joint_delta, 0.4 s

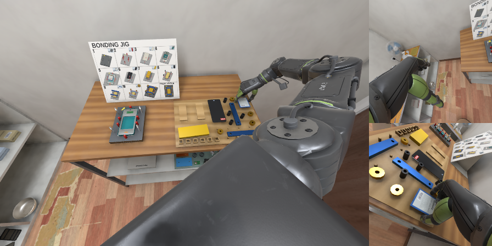R joints 55 84 -93 48 153 -73 -116, 305 -622 22, 0 1 -100, 53 85 1, 43, tips 15 7 125, 15 87 126, 6 44 75, -10 40 66, -21 39 59. L joints 126 70 -74 100 92 -105 31, 401 368 479, 0 0 -100, -100 0 0, 96, tips 15 12 123, 21 -106 124, 4 -106 125, -13 -107 122, -28 -104 102. Torso joints 425. Base. Head -37 56. Camera 78 -43 581, 45 -33 -83, -60 -80 0

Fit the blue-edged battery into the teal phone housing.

R500500500500500500500490t500507500i500491500m500500498r500500499l500500500 B500500500
